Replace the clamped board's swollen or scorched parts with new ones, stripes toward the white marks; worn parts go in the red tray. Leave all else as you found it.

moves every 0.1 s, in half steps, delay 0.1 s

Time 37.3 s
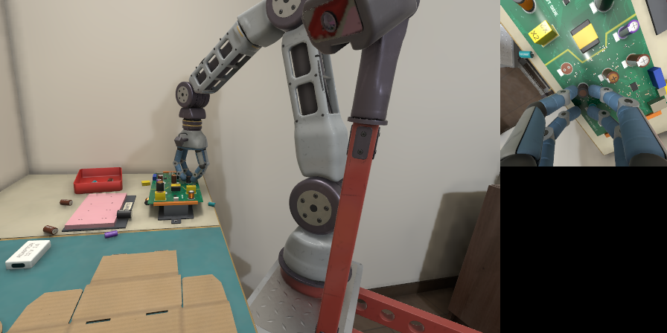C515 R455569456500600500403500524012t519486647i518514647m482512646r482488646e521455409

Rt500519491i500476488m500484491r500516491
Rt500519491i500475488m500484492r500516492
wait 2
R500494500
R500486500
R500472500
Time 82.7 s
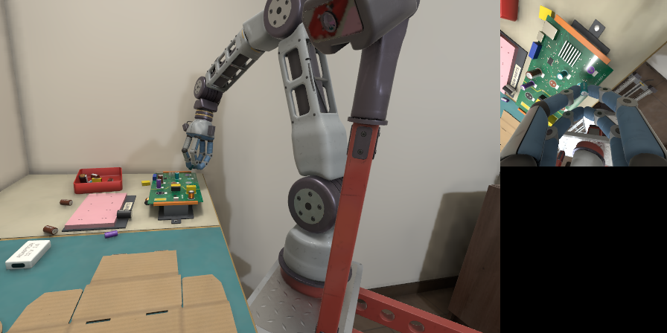C515 R457562463495596473561524575006t519490647i518512647m482505645r482495645e520457419

R489496474497536451500
R492496482499526466500
R493498488499516478500
R497498495500508488500
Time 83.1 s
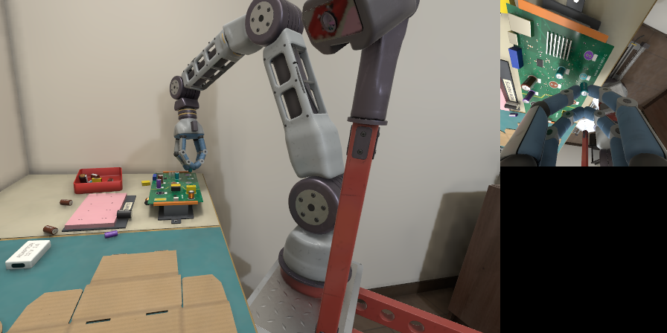C515 R456561458519593470581502558006t519490647i518512647m482505645r482495645e510461422

R499502498
hold
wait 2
R496508505502504499500
R492516507503508498500
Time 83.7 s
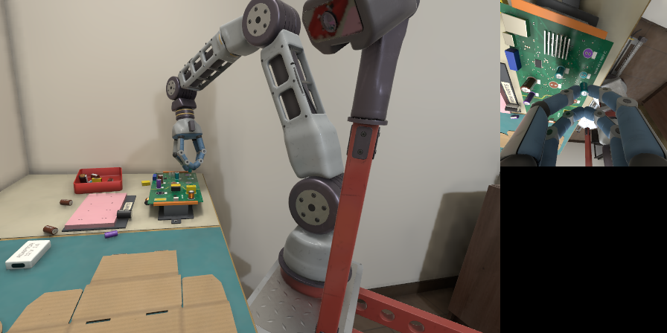C515 R455561457521593469583500556006t519490647i518512647m482505645r482495645e508462422

R493518504
R497516502
R500514500
R501508497
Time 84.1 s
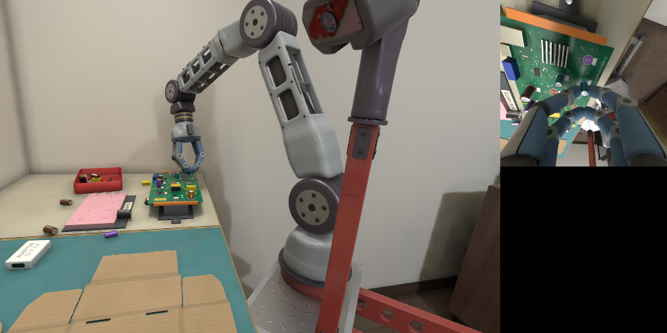C515 R454564458521593470584498553006t519490647i518512647m482505645r482495645e507463424

R502502496500502500500
hold
hold
hold
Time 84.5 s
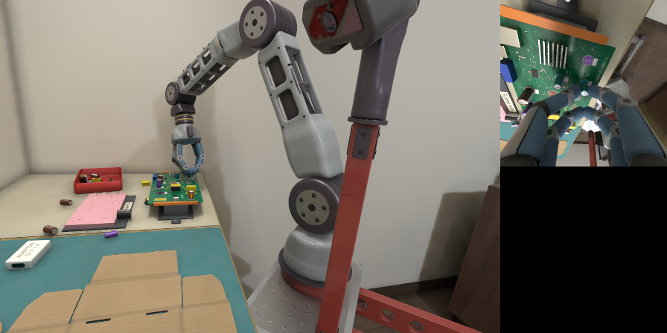C515 R454565458521593470585498553006t519490647i518512647m482505645r482495645e507463424

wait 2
R500502500500498500500
R502504499
hold
R502502499
hold
